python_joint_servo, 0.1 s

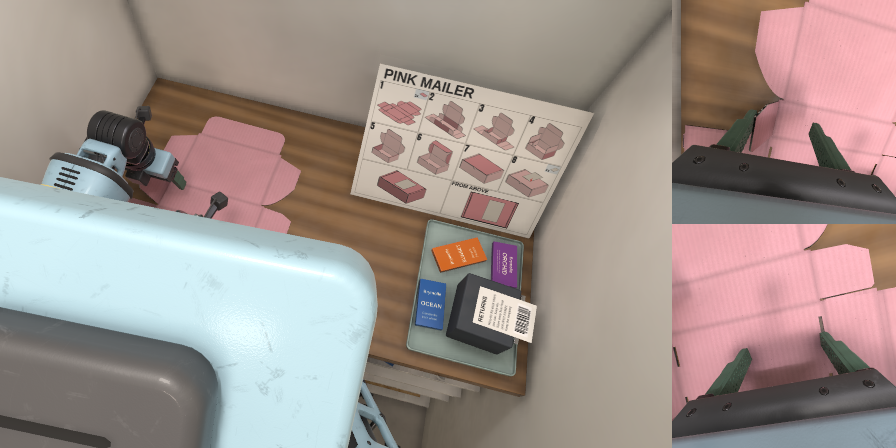R joints 49 -10 -57 63 10 -87 67, 492 56 17, 35 -8 -93, -21 -98 0, 96. L joints 59 5 -23 48 22 -85 1, 620 188 58, 19 -6 -98, -23 -97 2, 74. Torso joints 519. Base. Camera 117 -156 915, 44 -4 -90, 5 -100 6
right.servo_j([0.853, -0.169, -0.998, 1.106, 0.180, -1.516, 1.163])
right.gripper.move(0.096)
left.servo_j([1.022, 0.079, -0.407, 0.845, 0.383, -1.485, 0.018])
left.gripper.move(0.074)
torso.move(0.519)
base.move(0.000, 0.000, 0.000)

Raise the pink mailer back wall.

right.servo_j([0.852, -0.173, -1.004, 1.078, 0.184, -1.509, 1.155])
left.servo_j([1.052, 0.075, -0.417, 0.770, 0.369, -1.456, 0.005])
left.gripper.move(0.072)
torso.move(0.518)
